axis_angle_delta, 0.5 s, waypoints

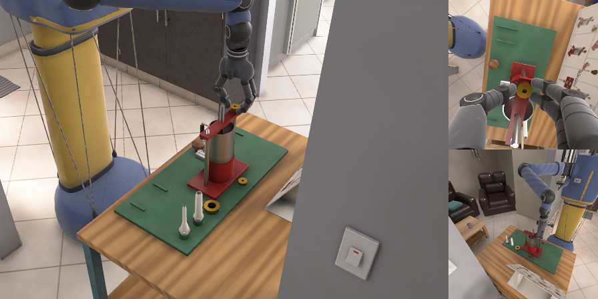R 854 -126 1138, 1 2 -100, 99 15 1, 26, tips 0 -25 176, 15 24 178, -15 24 178. Base. Camera 1561 -1261 2030, -42 65 -63, 82 58 5

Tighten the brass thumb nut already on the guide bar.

position: 0.1 -0.2 0.1; rotation: 0.01 -0.01 1.00 55.1; gripper: 3.6; thumb: 0.0 -0.5 0.0; index: 0.0 0.4 0.0; middle: 0.0 0.5 0.0
base: 0.0 0.0 0.0
